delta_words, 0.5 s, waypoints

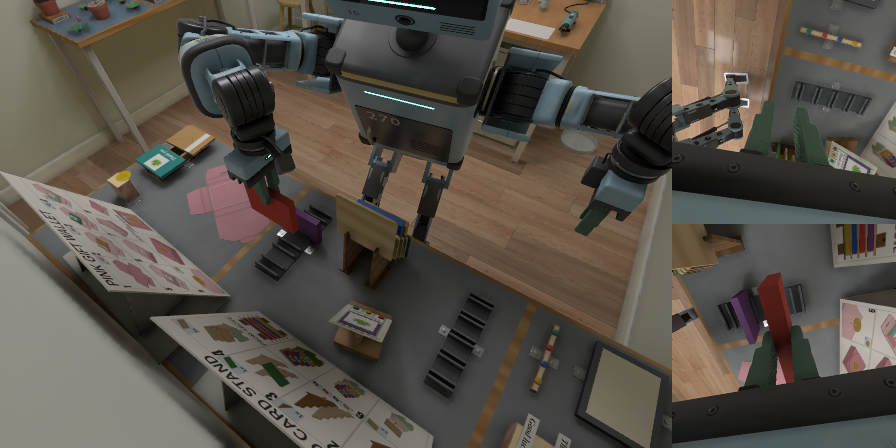R -142 506 465, 0 100 0, -59 0 -81, 16. L 403 485 369, 0 100 0, -58 0 -81, 22. Base. Camera 785, -2 79 61, 100 3 0

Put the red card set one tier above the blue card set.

R right 102 up 65 away 7 ccw 1 close 3 L right 0 tipaway 0 B500500500
